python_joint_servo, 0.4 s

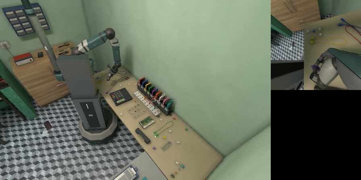R joints 74 60 118 34 -60, 99 -209 130, -69 50 -52, 67 18 -72, 1, tips 18 37 106, 18 59 108, 7 45 63. Torso joints 806. Base. Camera -1115 -422 1249, 68 -7 -73, -8 -100 1
arm.servo_j([1.286, 1.048, 2.064, 0.587, -1.053])
arm.gripper.move(0.001)
arm.move_thumb(0.018, 0.037, 0.106)
arm.move_index(0.018, 0.059, 0.108)
arm.move_middle(0.007, 0.045, 0.063)
torso.move(0.806)
base.move(0.000, 0.000, 0.000)

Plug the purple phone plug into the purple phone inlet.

arm.servo_j([1.272, 0.873, 2.165, 0.442, -0.580])
arm.gripper.move(0.000)
arm.move_thumb(0.021, 0.059, 0.091)
arm.move_index(0.023, 0.037, 0.091)
arm.move_middle(0.007, 0.044, 0.064)
